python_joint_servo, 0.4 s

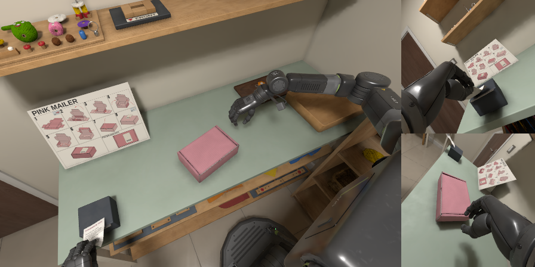R joints 69 55 -74 101 93 -51 -22, 483 -168 983, 4 8 -100, 49 87 9, 24, tips 15 27 124, 21 66 126, 4 66 125, -12 67 122, -28 69 109. L joints 37 89 -80 84 62 45 22, 453 525 962, 74 -20 -64, -61 18 -77, 0, tips 15 -40 123, 22 -50 125, 5 -50 125, -12 -48 121, -27 -49 110. Torso joints 354. Base. Camera 156 289 1640, 48 -35 -80, -64 -77 -4
right.servo_j([1.207, 0.956, -1.284, 1.757, 1.615, -0.887, -0.379])
right.gripper.move(0.024)
right.move_thumb(0.015, 0.027, 0.124)
right.move_index(0.021, 0.066, 0.126)
right.move_middle(0.004, 0.066, 0.125)
right.move_ring(-0.012, 0.067, 0.122)
right.move_little(-0.028, 0.069, 0.109)
left.servo_j([0.646, 1.545, -1.404, 1.460, 1.086, 0.792, 0.387])
left.gripper.move(0.000)
left.move_thumb(0.015, -0.040, 0.123)
left.move_index(0.022, -0.050, 0.125)
left.move_middle(0.005, -0.050, 0.125)
left.move_ring(-0.012, -0.048, 0.121)
left.move_little(-0.027, -0.049, 0.110)
torso.move(0.354)
base.move(0.000, 0.000, 0.000)

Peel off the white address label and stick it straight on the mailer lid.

right.move_thumb(0.015, 0.028, 0.125)
right.move_middle(0.004, 0.066, 0.126)
left.servo_j([0.632, 1.555, -1.371, 1.786, 1.385, 0.772, -0.012])
left.move_thumb(0.018, -0.048, 0.120)
left.move_index(0.020, -0.044, 0.122)
left.move_middle(0.005, -0.048, 0.124)
left.move_ring(-0.012, -0.049, 0.121)
